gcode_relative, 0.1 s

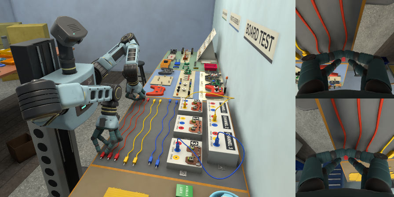R 297 -217 19, -3 -41 -91, 100 -9 1, 0, tips 19 -4 109, 19 8 109, -19 17 131, -19 -17 131. L 296 243 19, -2 41 -91, -100 -3 1, 0, tips 19 4 109, 19 -8 109, -19 -17 131, -19 17 131. Base. Camera 612 -814 539, -21 88 -43, 97 22 -1

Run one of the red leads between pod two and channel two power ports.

T1 G91 G1 X-2.2 Y-0.2 Z-0.4
T2 G91 G1 X-1.3 Y-0.1 Z-0.8 A0.0 B0.0 C0.0 S0.1
